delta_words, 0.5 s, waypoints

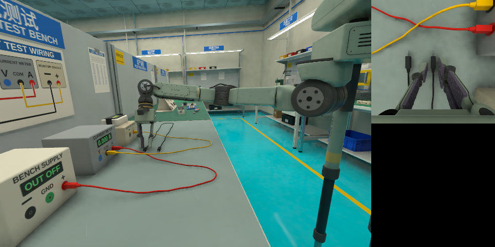R -183 239 696, -1 93 -36, -100 0 3, 24. Base. Camera 265, -1 22 98, 100 5 0

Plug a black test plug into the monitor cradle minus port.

R down 3 near 1 tipaway 0 close 24 B499499500
